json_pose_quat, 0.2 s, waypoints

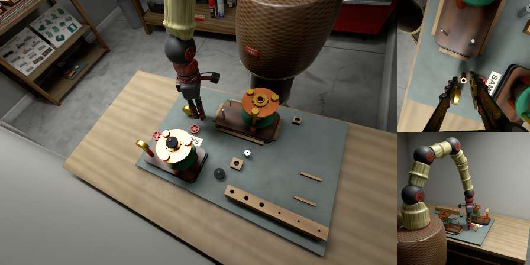R 535 27 82, 0 0 -100, 72 70 -1, 30. Base. Camera 753 421 668, -22 -47 -85, -72 67 -19
{"arm": {"position": [0.535, 0.027, 0.082], "rotation": [0.001, -0.389, -0.921, 0.002], "gripper": 0.030}, "base": [0.000, 0.000, 0.000]}

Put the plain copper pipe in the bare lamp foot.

{"arm": {"position": [0.536, 0.027, 0.067], "rotation": [0.000, -0.389, -0.921, 0.001]}}
